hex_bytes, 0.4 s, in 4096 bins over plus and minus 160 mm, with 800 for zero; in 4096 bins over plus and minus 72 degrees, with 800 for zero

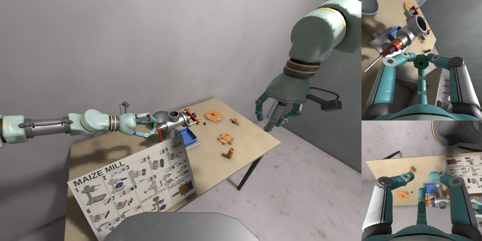R 271 270 310, 0 100 0, -100 0 8, 38, tips 0 -27 146, 24 13 147, -24 14 146. L -127 413 457, 79 43 44, 41 -90 15, 26, tips 0 21 145, 18 -10 146, -18 -10 145. Base. Camera 1467, 0 65 76, 100 0 0

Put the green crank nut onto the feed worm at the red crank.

8077FA7FF800800800BC48008008008008008008008008009095AF7D06B28117C7EB7800800800800800800800800800800800800
